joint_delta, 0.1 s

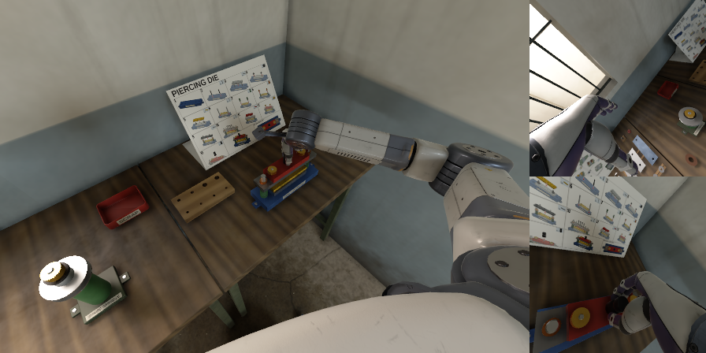R joints 53 52 -64 108 33 -80 74, 574 -271 992, 0 0 -100, 93 -36 0, 20, tips 14 29 124, 24 63 126, 6 63 125, -10 43 56, -22 42 51. L joints 0 86 57 103 92 -110 10, 357 515 1380, 0 0 -100, -100 0 0, 96, tips 15 12 123, 21 -106 124, 4 -106 125, -13 -107 122, -28 -104 102. Torso joints 811. Base. Head -20 51. Camera 121 -27 1517, 60 -22 -77, -35 -94 0

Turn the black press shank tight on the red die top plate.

R501433513472458342652485t503515496i498492498m500494498r500501500l501499501 L500499501500500499500500
